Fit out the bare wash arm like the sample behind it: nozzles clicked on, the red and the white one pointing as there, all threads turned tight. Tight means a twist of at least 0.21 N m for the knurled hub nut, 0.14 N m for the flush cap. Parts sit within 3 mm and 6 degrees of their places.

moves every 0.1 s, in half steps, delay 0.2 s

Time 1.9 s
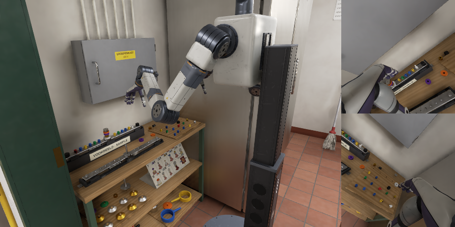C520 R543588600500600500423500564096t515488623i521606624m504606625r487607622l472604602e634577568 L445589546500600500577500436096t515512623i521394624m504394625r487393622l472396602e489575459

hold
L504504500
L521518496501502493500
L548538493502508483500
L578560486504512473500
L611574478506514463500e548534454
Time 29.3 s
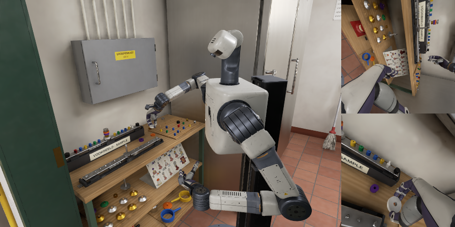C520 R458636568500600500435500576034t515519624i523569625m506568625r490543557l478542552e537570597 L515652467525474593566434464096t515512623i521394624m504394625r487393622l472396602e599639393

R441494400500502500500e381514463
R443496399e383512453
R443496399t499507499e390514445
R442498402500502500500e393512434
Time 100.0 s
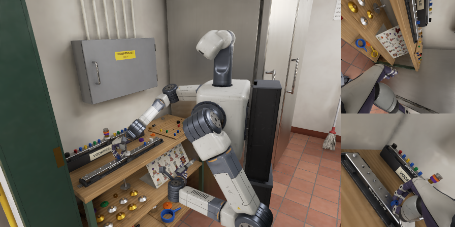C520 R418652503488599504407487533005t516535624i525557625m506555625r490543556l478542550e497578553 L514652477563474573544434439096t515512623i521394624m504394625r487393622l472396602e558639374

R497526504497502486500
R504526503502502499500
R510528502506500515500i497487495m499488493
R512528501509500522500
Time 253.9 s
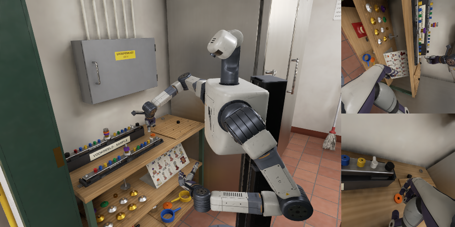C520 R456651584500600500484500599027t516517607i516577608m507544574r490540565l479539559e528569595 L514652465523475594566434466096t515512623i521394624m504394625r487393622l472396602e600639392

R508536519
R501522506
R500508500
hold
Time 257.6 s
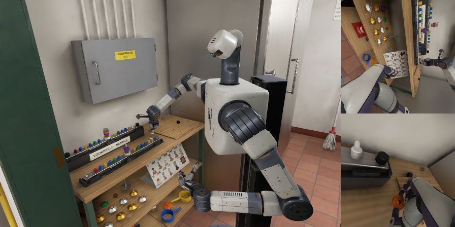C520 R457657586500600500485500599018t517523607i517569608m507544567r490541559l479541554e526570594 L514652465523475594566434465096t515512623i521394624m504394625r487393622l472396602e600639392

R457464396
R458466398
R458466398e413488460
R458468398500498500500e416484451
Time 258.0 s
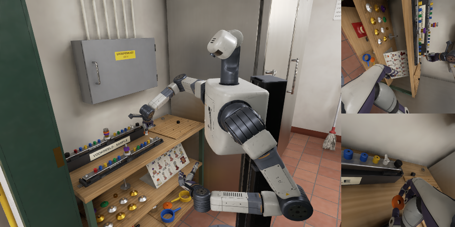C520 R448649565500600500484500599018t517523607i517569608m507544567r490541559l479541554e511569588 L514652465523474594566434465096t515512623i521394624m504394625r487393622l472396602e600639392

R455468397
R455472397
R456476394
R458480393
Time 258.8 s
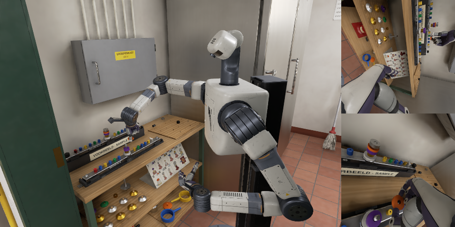C520 R431639522500600500483500599018t517523607i517569608m507544567r490541559l479541554e479567562 L514652465523474594566434465096t515512623i521394624m504394625r487393622l472396602e600639392

R486498464
R491500482499500503500
hold
hold
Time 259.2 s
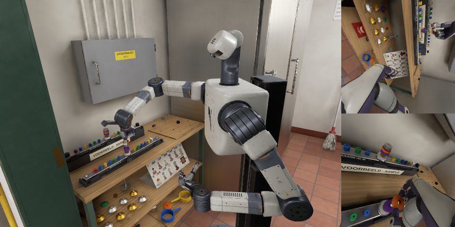C520 R427639514500600500483500599018t517523607i517569608m507544567r490541559l479541554e474567555 L514652465523474594566434465096t515512623i521394624m504394625r487393622l472396602e600639392

hold
hold
hold
R501504502
R502508504
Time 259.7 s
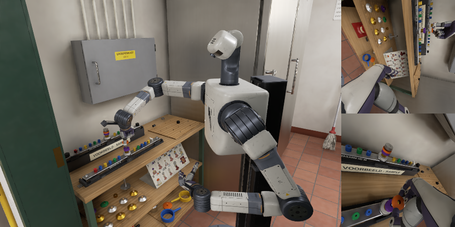C520 R427639514500600500483500599018t517523607i517569608m507544567r490541559l479541554e474567555 L514652465523474594566434465096t515512623i521394624m504394625r487393622l472396602e600639392

R505510504
R501512502
R500512500
R500512500
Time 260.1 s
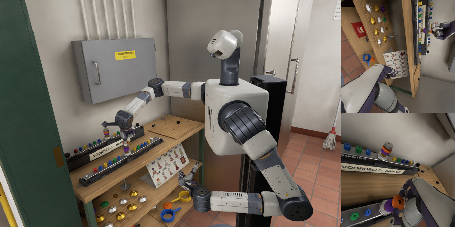C520 R428641515500600500483500599018t517523607i517569608m507544567r490541559l479541554e475568556 L514652465523474594566434466096t515512623i521394624m504394625r487393622l472396602e600639392

R500510500
R500510500
R500510500
R500510500
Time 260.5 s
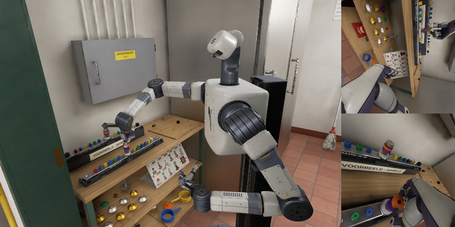C520 R428643515500600500483500599018t517523607i517569608m507544567r490541559l479541554e474569555 L514652465523474594566434466096t515512623i521394624m504394625r487393622l472396602e600639392

R500510500
R500510500
R500510500
R500510500
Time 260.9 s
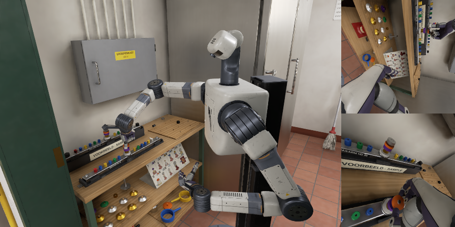C520 R428645515500600500483500599018t517523607i517569608m507544567r490541559l479541554e474570555 L514652465523474594566434465096t515512623i521394624m504394625r487393622l472396602e600639392

R500510500
R500510500
R500508500
hold
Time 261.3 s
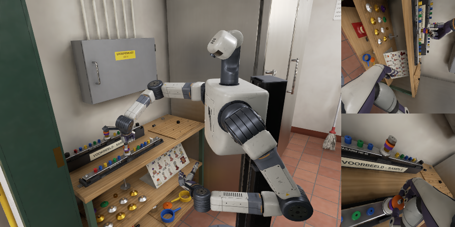C520 R427647515500600500483500599018t517523607i517569608m507544567r490541559l479541554e474571554 L514652465523474594566434465096t515512623i521394624m504394625r487393622l472396602e600639392

hold
hold
Rt499501500i500498499
Rt499500500i500499500
Rt500498500i500502500
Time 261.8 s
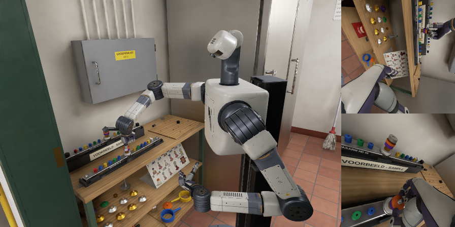C520 R427647515500600500483500599018t517523607i517569608m507544567r490541559l479541554e474572554 L514652465523474594566434465096t515512623i521394624m504394625r487393622l472396602e600639392

Rt500495500i500504500
Rt498490503i498511503m500500502r500500502l500500501
Rt498488508i498514509m500500505r500500503l500500502
Rt498492507i498510508m500500506r500500503l500500503
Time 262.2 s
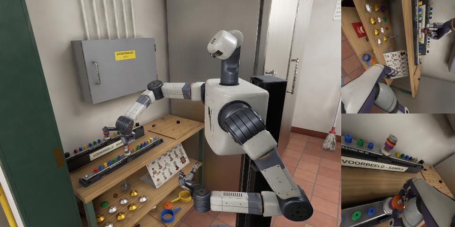C520 R427647515500600500483500599027t517518608i517575609m507544567r490541560l478541554e474572554 L514652465523474594566434465096t515512623i521394624m504394625r487393622l472396602e600639392

Rt499497504r500500503
Rt499499502l500500502
R500500500t500500501i500499500m499500503r500500502
Rr500500502
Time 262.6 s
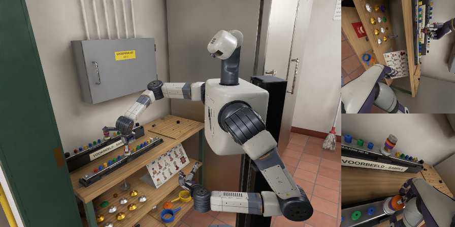C520 R428647515500600500483500599039t515510615i515585617m507544573r490541563l478541557e474572554 L514652465523474594566434465096t515512623i521394624m504394625r487393622l472396602e600639392

Rl500499501
R500494500r500499501
R500486500r500499501
R500472500m500500499l501500501
R500456500l501500501
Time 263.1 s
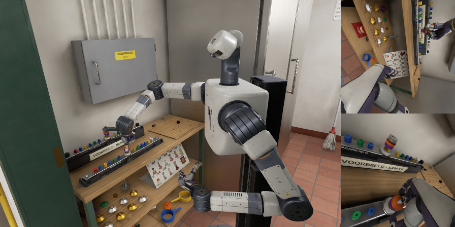C520 R428647515500600500483500599039t515510615i515584617m506544575r490540566l478540558e474571555 L514652465523474594566434465096t515512623i521394624m504394625r487393622l472396602e600639392

R500448500e502462504 Le501500502
R500454500l500499501e498456496
R500468500e500462496 Le499500498
hold
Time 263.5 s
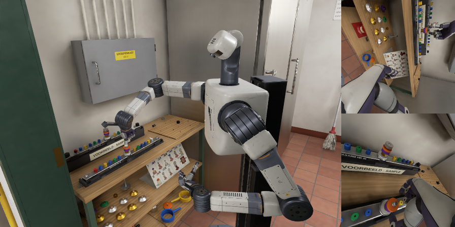C520 R428638515499600500483500599039t515510615i515584617m506544574r490540566l479540559e475564555 L514652465523474594566434465096t515512623i521394624m504394625r487393622l472396602e600639393

hold
hold
hold
hold
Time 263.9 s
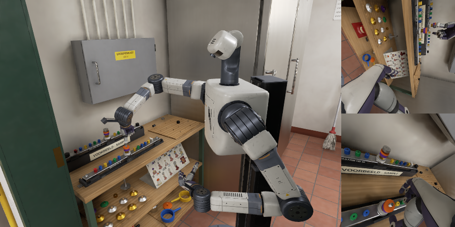C520 R428635515500600500483500599039t515510615i515584617m506544574r490540566l478539560e475562555 L514652465523474594566434465096t515512623i521394624m504394625r487393622l472396602e600639392

Rt500498502i501503502m500500504
Rt501491507i503510507m499505523
Rt501485508i505514508m499528544
Rt497483505i506514505m501552543
Rt501488501i505509501m504555525
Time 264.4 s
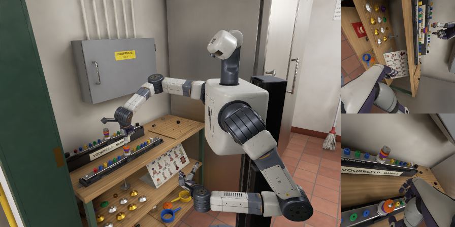C520 R428635515500600500483500599050t516504620i517592622m504545590r490540566l478539560e475562555 L514652465523474594566434465096t515512623i521394624m504394625r487393622l472396602e600639392

Rt500493499i504505499m501534506
Rm500516500
hold
Ri500501500
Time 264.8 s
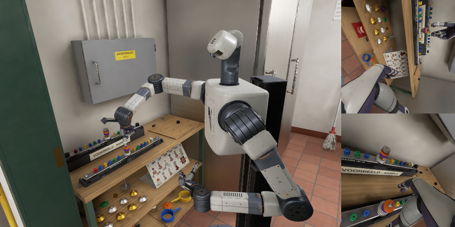C520 R428635515500600500483500599096t515488623i523605624m507602625r490540566l478539560e475562555 L514652465523474594566434465096t515512623i521394624m504394625r487393622l472396602e600639392

hold
hold
hold
R505498513t500512501i500493501m500492500
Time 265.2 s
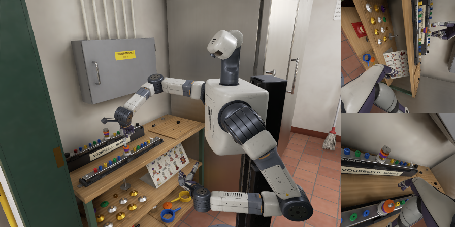C520 R428635515500600500483500599096t515488623i524606624m506606625r490540566l478539560e475562555 L514652465523474594566434465096t515512623i521394624m504394625r487393622l472396602e600639392

R509498529500498500500t500517501i500488501m500487500
R514498549500496500500t500515501i500486500m500487500
R520500564500496500500t500513500i500488500m500488500
R526500584500496500500t500512500i500488500m500488500
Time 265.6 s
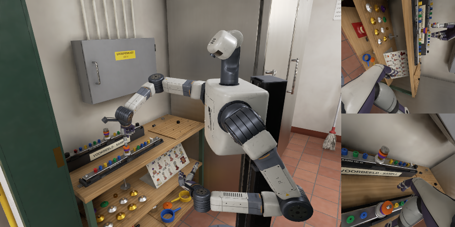C520 R429635518500600500482500598080t515501624i524596625m506596625r490540566l478539560e478562560 L514652465523474594566434465096t515512623i521394624m504394625r487393622l472396602e600639392

R532500600500494500500t500506500i500494500m500488500
R533500611500492500500t500504500i500495500m500495500
R533502611500492500500t500499500i500499500m500501500
R535504610502494499500t500505500i500497500m500499500r500500499l501500498
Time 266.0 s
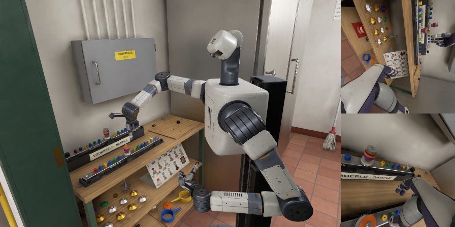C520 R434635537500600500478500598055t515512624i524583625m506581625r490540566l478539560e492561575 L514652465523474594566434465096t515512623i521394624m504394625r487393622l472396602e600639392

R535506610502494499500t500502500i500497500r500501500l501500500
R534506609500494500500t500503500r500500499l501500499
R535508610500492500500t500499500i500499500m500500501r500500501l500500501
R536510612500492500500i500499500m500499500
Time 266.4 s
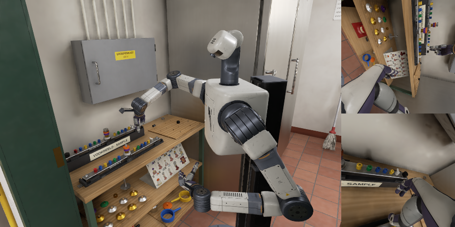C520 R441636560500600500473500596050t515515624i524580625m506580625r490540566l479539559e511564588 L514652465523474594566434465096t515512623i521394624m504394625r487393622l472396602e600639392

R533510611500494500500
R533510611500494500500
R533512611500494500500
R534514609501494502500
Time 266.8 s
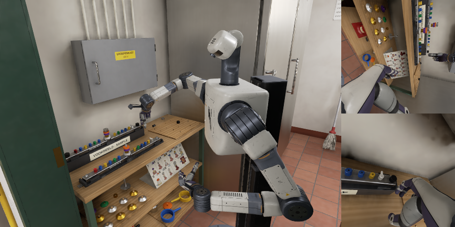C520 R448637583500600500468500595050t515514624i524579625m506579625r490540567l479539560e531568595 L514652465523475594566434466096t515512623i521394624m504394625r487393622l472396602e600639392

R535518610501494502500
R534518609503492501500e562516502
R532518608502492499500e551518498
R532518609500494500500
